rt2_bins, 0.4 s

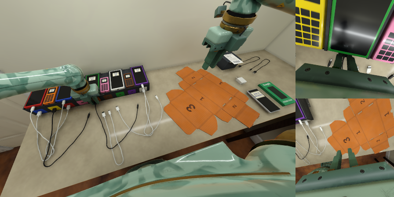R 408 -327 1033, 0 -1 -100, 1 -100 1, 21. L 543 185 793, 3 -1 -100, -1 -100 1, 15. Base. Camera 175 -20 1267, 54 -16 -83, -28 -96 0

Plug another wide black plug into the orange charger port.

0 128 128 128 128 128 128 207 133 128 128 128 128 128 239 128 128 128
